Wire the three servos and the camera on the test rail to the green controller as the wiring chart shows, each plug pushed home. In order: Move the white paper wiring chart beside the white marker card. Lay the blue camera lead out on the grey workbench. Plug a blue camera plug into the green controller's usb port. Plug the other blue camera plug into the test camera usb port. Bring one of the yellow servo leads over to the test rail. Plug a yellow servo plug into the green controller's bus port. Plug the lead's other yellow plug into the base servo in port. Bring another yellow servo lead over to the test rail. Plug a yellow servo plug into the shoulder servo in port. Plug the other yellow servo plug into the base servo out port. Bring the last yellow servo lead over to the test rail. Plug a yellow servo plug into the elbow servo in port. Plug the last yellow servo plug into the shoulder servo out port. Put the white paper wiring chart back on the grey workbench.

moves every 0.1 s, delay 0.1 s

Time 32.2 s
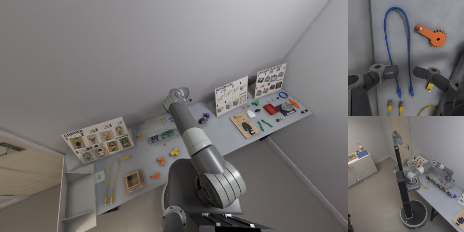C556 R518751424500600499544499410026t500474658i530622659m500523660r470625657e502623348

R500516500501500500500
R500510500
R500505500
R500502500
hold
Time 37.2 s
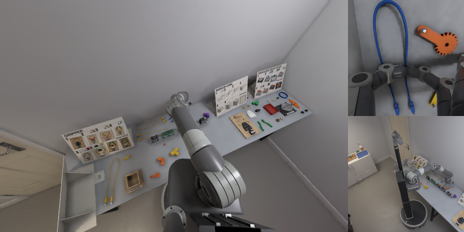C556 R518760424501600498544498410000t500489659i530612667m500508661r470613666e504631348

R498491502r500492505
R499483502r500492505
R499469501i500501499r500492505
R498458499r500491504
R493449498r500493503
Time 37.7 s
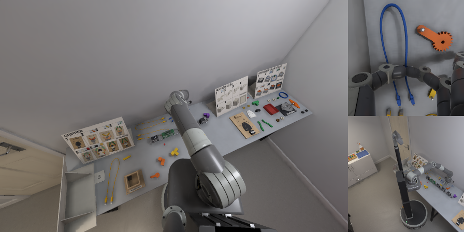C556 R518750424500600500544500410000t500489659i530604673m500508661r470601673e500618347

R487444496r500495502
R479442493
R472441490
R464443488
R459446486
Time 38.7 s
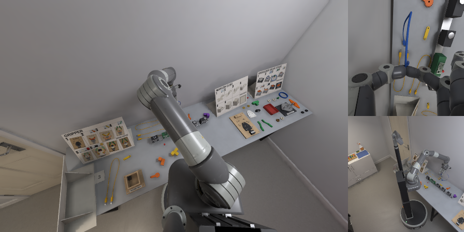C556 R486690413500600501544501410000t500489659i530602674m500508661r470595676e481575323

R487435496
R494436498
R498438500
R500446500
R500456500
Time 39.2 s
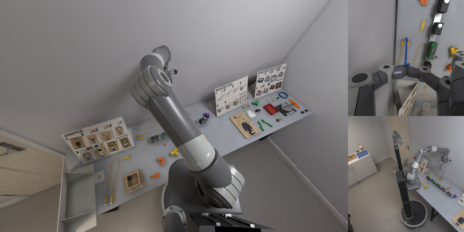C556 R481653412500600501544501410000t500489659i530602674m500508661r470595676e485562315

R500470500
R500481501
R501491501
hold
R500499500
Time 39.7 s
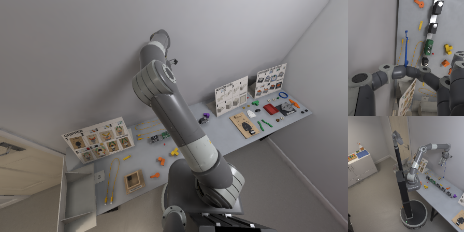C556 R482644412500600500544500410000t500489659i530602674m500508661r470595676e487559314

hold
hold
hold
hold
hold
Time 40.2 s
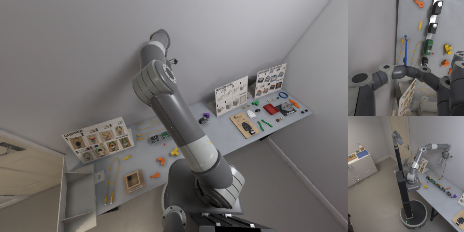C556 R481644412500600500544500410000t500489659i530602674m500508661r470595676e487559314

hold
hold
hold
hold
hold
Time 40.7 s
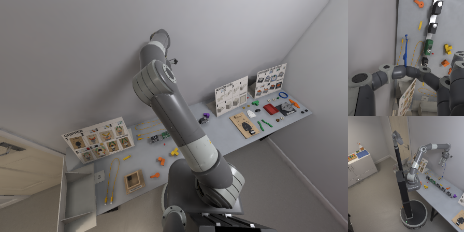C556 R481644412500600500544500410000t500489659i530602674m500508661r470595676e487559314

hold
hold
hold
hold
hold
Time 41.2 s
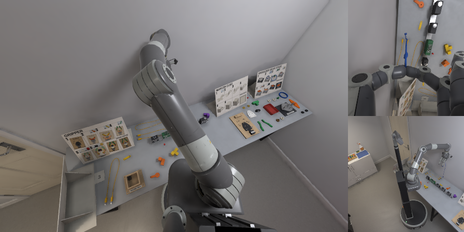C556 R481644412500600500544500410000t500489659i530602674m500508661r470595676e487559314

hold
hold
hold
hold
hold
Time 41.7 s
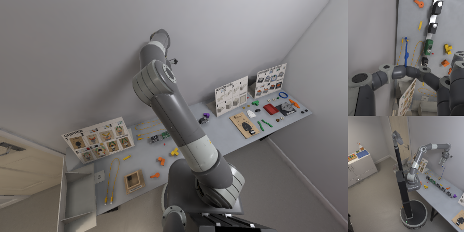C556 R481644412500600500544500410000t500489659i530602674m500508661r470595676e487559314

hold
hold
hold
hold
hold
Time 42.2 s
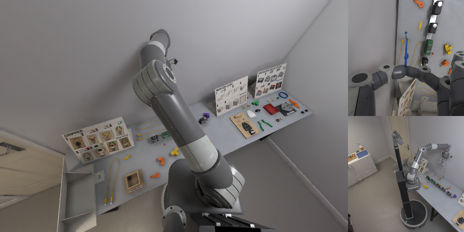C556 R481644412500600500544500410000t500489659i530602674m500508661r470595676e487559314

hold
hold
hold
hold
hold
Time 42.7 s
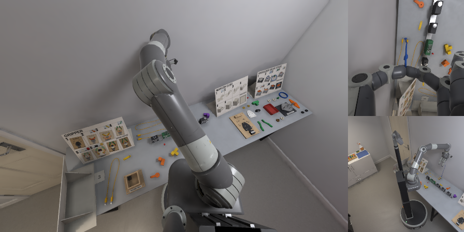C556 R481644412500600500544500410000t500489659i530602674m500508661r470595676e487559314

hold
hold
hold
hold
hold
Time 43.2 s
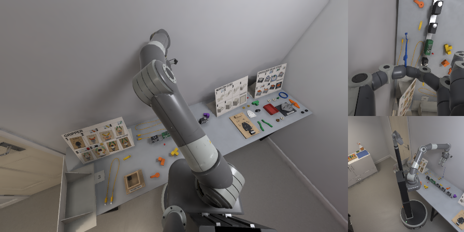C556 R481644412500600500544500410000t500489659i530602674m500508661r470595676e487559314

hold
hold
hold
hold
hold
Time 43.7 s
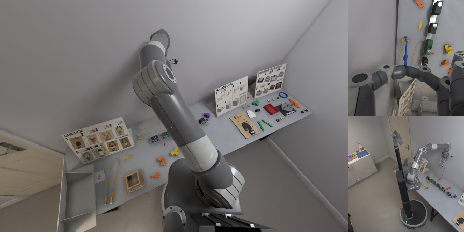C556 R481644412500600500544500410000t500489659i530602674m500508661r470595676e487559314

hold
hold
hold
hold
hold
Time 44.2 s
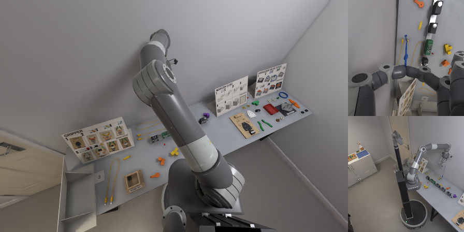C556 R481644412500600500544500410000t500489659i530602674m500508661r470595676e487559314

hold
hold
hold
hold
hold
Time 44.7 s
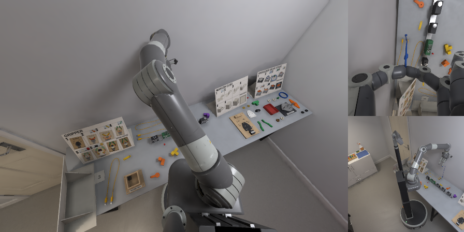C556 R481644412500600500544500410000t500489659i530602674m500508661r470595676e487559314

hold
hold
hold
hold
hold
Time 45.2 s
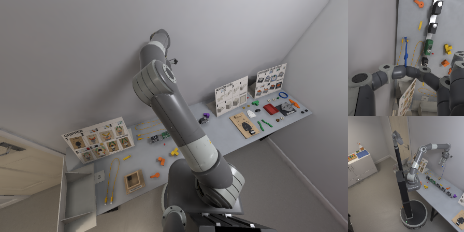C556 R481644412500600500544500410000t500489659i530602674m500508661r470595676e487559314

hold
hold
hold
hold
hold
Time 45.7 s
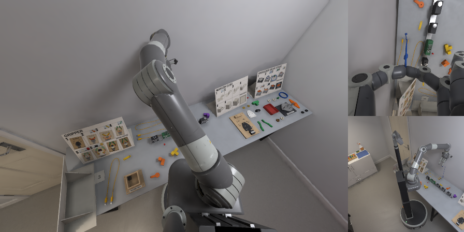C556 R481644412500600500544500410000t500489659i530602674m500508661r470595676e487559314

B493500500
B479500500
B464500500
B453500500
B447500500
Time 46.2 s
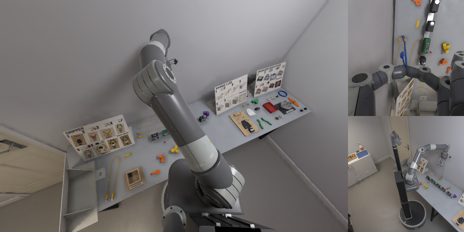C556 R481644412500600500544500410000t500489659i530602674m500508661r470595676e487559311

B445500500
B448500500
B457500500
B469500500
B484500500
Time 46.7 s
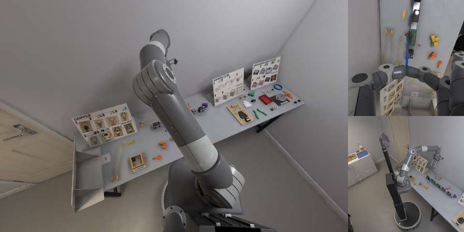C556 R481643412500600501544501410000t500489659i530602674m500508661r470595676e487559315

hold
hold
hold
hold
hold
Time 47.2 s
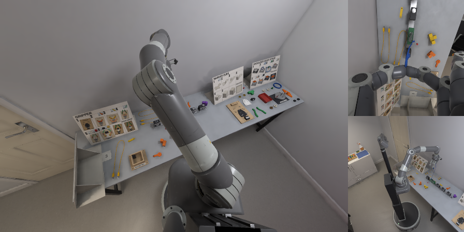C556 R481644412500600500544500410000t500489659i530602674m500508661r470595676e487559314

hold
hold
hold
hold
hold
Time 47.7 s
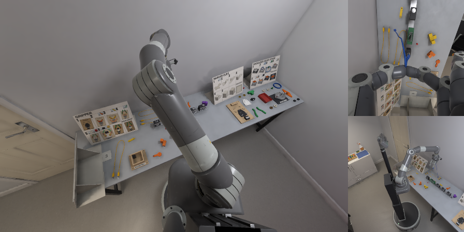C556 R481644412500600500544500410000t500489659i530602674m500508661r470595676e487559314

hold
hold
hold
hold
hold
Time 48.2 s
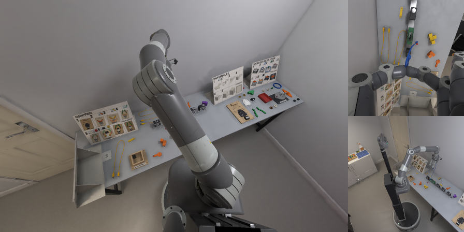C556 R481644412500600500544500410000t500489659i530602674m500508661r470595676e487559314

hold
hold
hold
hold
hold
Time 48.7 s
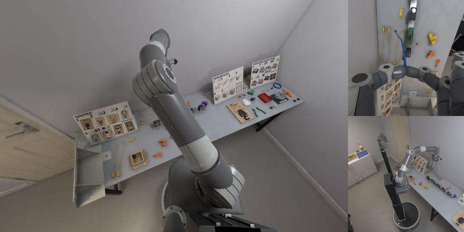C556 R481644412500600500544500410000t500489659i530602674m500508661r470595676e487559314

hold
hold
hold
hold
hold
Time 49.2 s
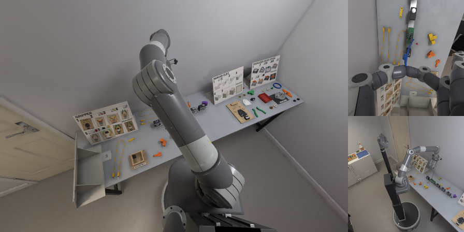C556 R481644412500600500544500410000t500489659i530602674m500508661r470595676e487559314

hold
hold
hold
hold
hold
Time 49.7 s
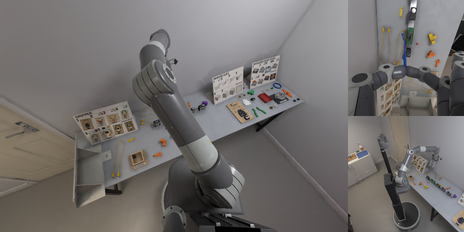C556 R481644412500600500544500410000t500489659i530602674m500508661r470595676e487559314

hold
hold
hold
hold
hold
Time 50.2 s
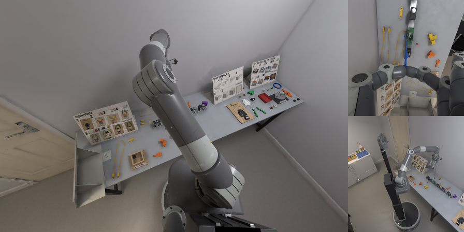C556 R481644412500600500544500410000t500489659i530602674m500508661r470595676e487559314

hold
hold
hold
hold
hold
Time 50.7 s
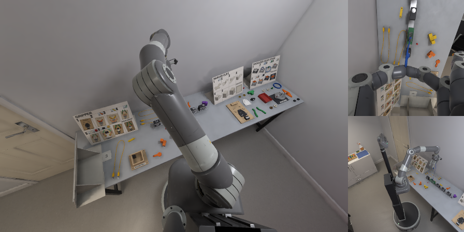C556 R481644412500600500544500410000t500489659i530602674m500508661r470595676e487559314

hold
hold
hold
hold
hold
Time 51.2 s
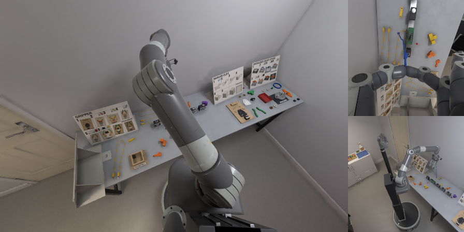C556 R481644412500600500544500410000t500489659i530602674m500508661r470595676e487559314

R503500500
R506500499500501500500
R512499498500502500500
R518499497500503500500
R525500497500505500500
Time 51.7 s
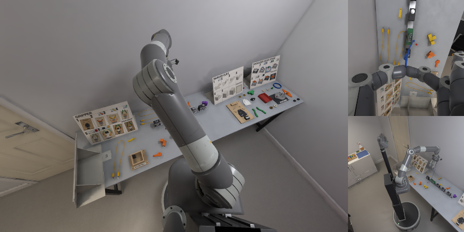C556 R485644411500600500543500410000t500489659i530602674m500508661r470595676e488557313

R531500496499506500500
R538500496499506500500
R544499495500507500500
R550500493500509500500
R556499492500510500500
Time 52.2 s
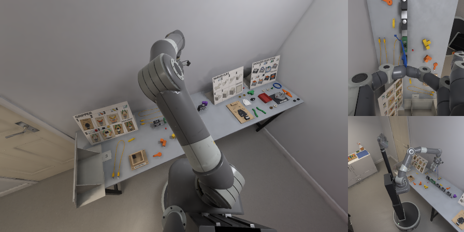C556 R505644409500600500531500405000t500489659i530602674m500508661r470595676e494553313

R563500492500511499500
R569500492500512499500
R572500491500512500500
R575500490500513500500
R576502490499513500500
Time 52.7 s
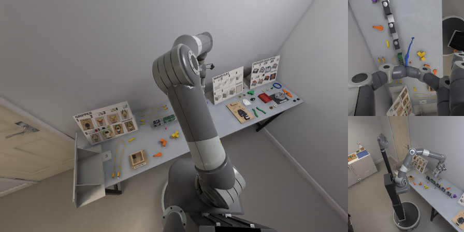C556 R546644404499600500507500400000t500489659i530602674m500508661r470595676e506549318

R576504490499513499500
R574507491500514499500
R572509491500514499500
R568511491500513499500
R563514492501512500500
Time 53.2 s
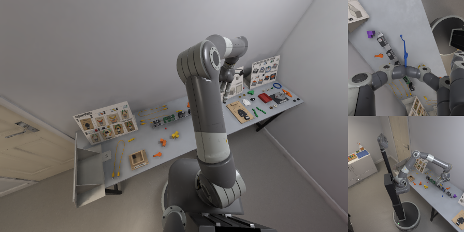C556 R586648399500600499481499402000t500489659i530602674m500508661r470595676e522554329

R557515493501511500500
R551515493500510499500
R543515494500509499500
R537515495501508499500
R531515496501507499500
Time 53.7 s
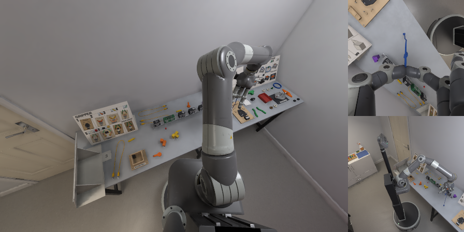C556 R611656396499600499464499407000t500489659i530602674m500508661r470595676e538563338

R525514497501506499500
R518513498501505499500
R512511498500504499500
R507508499
R503506500500501500500
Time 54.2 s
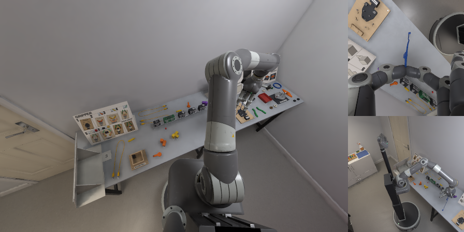C556 R623664395500600499455499411000t500489659i530602674m500508661r470595676e544568342

R500503500501501500500
hold
hold
hold
hold
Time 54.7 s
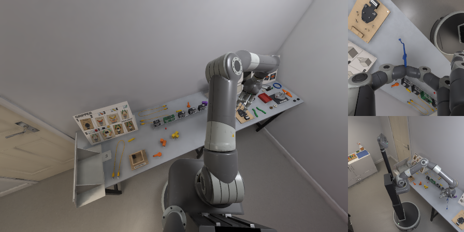C556 R623664395500600500454500411000t500489659i530602674m500508661r470595676e544568342

hold
R495502502
R489504504
R480506508
R474508511
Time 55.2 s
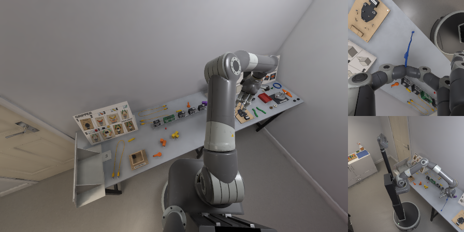C556 R618666397500600500454500411000t500489659i530602674m500508661r470595676e540569342

R470509512
R470509512
R470510512
R470510512
R471511512
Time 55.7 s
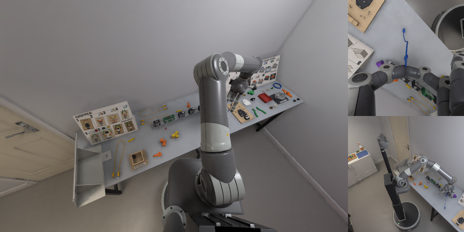C556 R601672403500600500454500411000t500489659i530602674m500508661r470595676e530571343

R472512512
R472515510
R471518507
R470520501500497500500
R468521494500494500500
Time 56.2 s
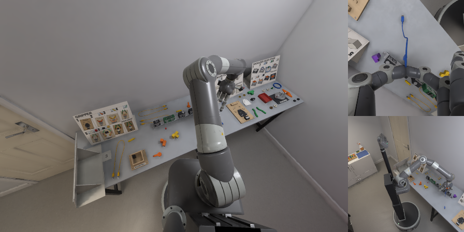C556 R587679408500600500455500411000t500489659i530602674m500508661r470595676e520574343

R466522488500486500500
R466524484500478500500
R468524481500470501500
R469524478500464500500
R470524475500461500500
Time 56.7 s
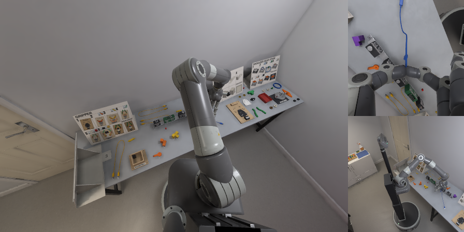C556 R569692400500600500494500400000t500489659i530602674m500508661r470595676e512569338

R470524473500460500500
R472524472500460500500
R474524471499461500500
R475525471499461500500
R476526471500461500500
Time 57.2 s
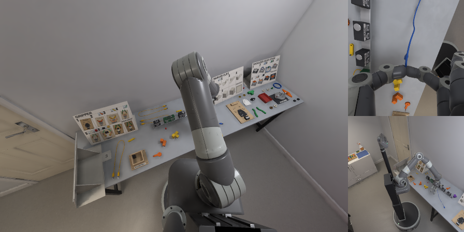C556 R552708383500600500571500429000t500489659i530602674m500508661r470595676e514562333

R480529476500467501500
R483534484499475501500
R485537497499486500500
R483538507500495500500
R481537515
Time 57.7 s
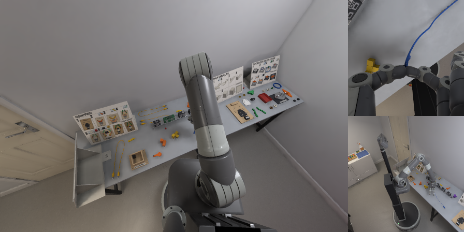C556 R542727377500600499593500463000t500489659i530602674m500508661r470595676e517570339

R480535518
R479536519501500500500
R480537518
R481537517
R483534516
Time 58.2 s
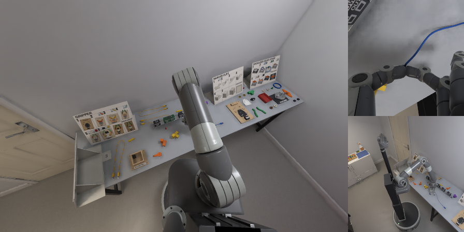C556 R532745386500600499593500463000t500489659i530602674m500508661r470595676e510590347

R487526512
R492516507
R497507503
R500502501
hold
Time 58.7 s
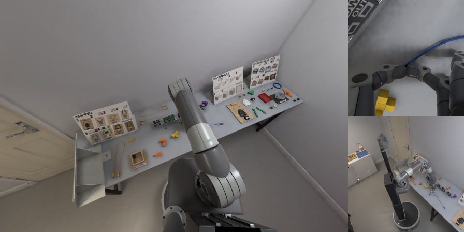C556 R527756390500600500593500463000t500489659i530602674m500508661r470595676e507599348

hold
Ri500506497m500484490
Rt500505495i500509494m500490493r500508496
Rt500496498i500515489m500502497r500517491
Rt500490499i500518486m500511499r500525485
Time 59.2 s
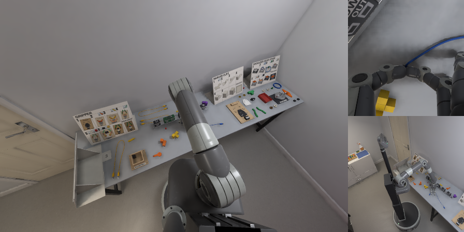C556 R527755390500600500593500463000t500488658i530609669m500508660r470601673e508599348

Rt500489500i500515488m500513500r500517489
Ri500510492r500515489
Rm500505501
Rt500499500m500501500
hold
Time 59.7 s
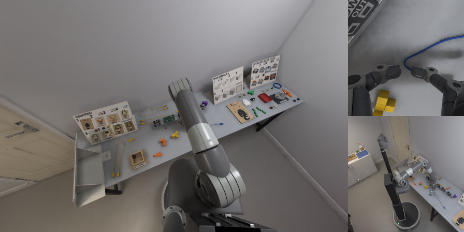C556 R527755390500600500593500463018t500478658i530625657m500520660r470623658e508599348

hold
hold
R500495500
R500490500500499500500
R502482500500495500500
R506476500499491500500
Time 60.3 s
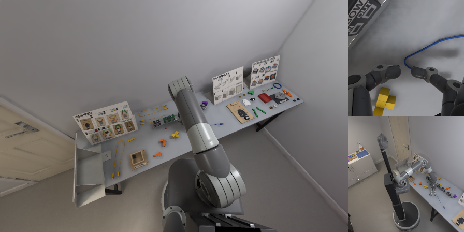C556 R528750390500600500595500468018t500478658i530625657m500520660r470624657e508595347

R514474501499484500500
R522476502499477500500
R532481503500470500500
R542487503500465500500
R549493504499463501500
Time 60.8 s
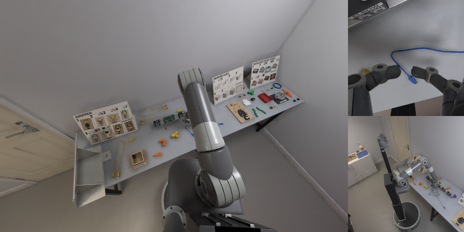C556 R542740392501600501599499513018t500478658i530625657m500520660r470624657e523584348

R553497504499462501500
R554499504499462500500
R554499504500462500500
R554499504500461500500
R555499504500461500500
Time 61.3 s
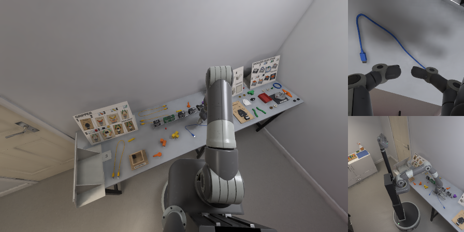C556 R571739394500600500563500577018t500478658i530625657m500520660r470624657e552584349

R555500504500462500500
R554500504500463500500
R551499503500464500500
R548498504500466500500
R540499503500472500500
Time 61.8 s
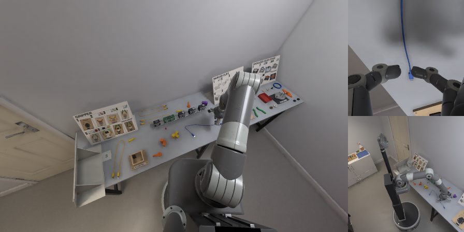C556 R600738397500600500498501600018t500478658i530625657m500520660r470624657e577589344

R531500502500478500500
R520500502500485500500
R512500501500492500500
hold
R501500500500499500500
